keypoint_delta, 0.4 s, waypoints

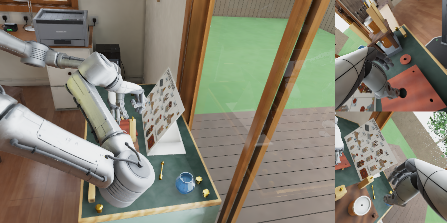R -83 533 749, 14 99 -8, 73 -5 69, 39, tips 14 23 134, 25 78 136, 7 78 135, -11 44 71. L -198 755 996, -1 100 -1, -35 1 94, 65, tips 12 -10 134, 26 -91 136, 6 -91 135, -11 -44 71. Base. Camera 866, 5 57 82, 100 -9 0

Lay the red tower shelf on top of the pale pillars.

R422549495496500493524493467t500500500i500500499m500500500r499500499 L519538487503500506501501496t500500500i500500500m500500500r500500500 B500500500
